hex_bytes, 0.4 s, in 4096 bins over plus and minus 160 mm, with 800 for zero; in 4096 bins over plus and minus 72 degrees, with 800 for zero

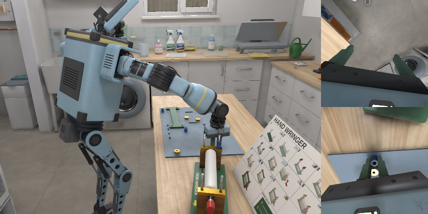R 255 657 1057, 1 100 0, -98 1 -21, 18. L -303 354 1922, -1 100 0, -67 0 74, 110. Base. Camera 689, -1 38 92, 100 1 0

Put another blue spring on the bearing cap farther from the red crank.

8568535A37FD80080DFFF800800800800800800000800800800
